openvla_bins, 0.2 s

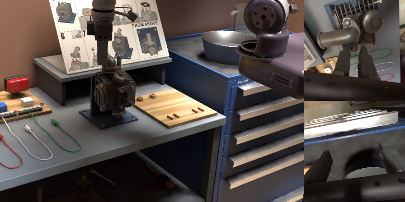R 412 -211 1761, -6 92 40, -80 19 -57, 94. L -150 -126 1521, -6 91 40, 15 41 -90, 20. Base. Camera 703, 6 -92 -40

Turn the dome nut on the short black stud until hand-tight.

128 128 128 128 128 128 255 128 129 126 130 82 108 52 128 128 128
